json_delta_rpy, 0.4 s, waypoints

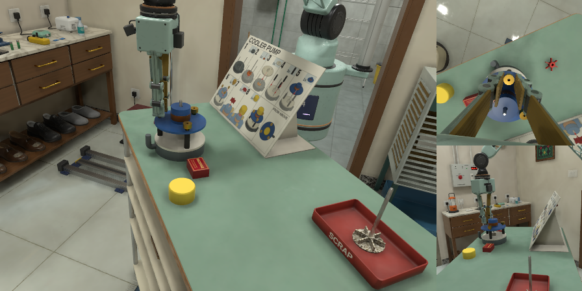R 778 -349 131, 0 0 -100, -97 -24 0, 26. Camera 1507 66 499, -82 -26 -50, -35 93 8

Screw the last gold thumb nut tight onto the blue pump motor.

{"arm": {"position": {"x": 3.6, "y": -20.5, "z": 1.0}}}
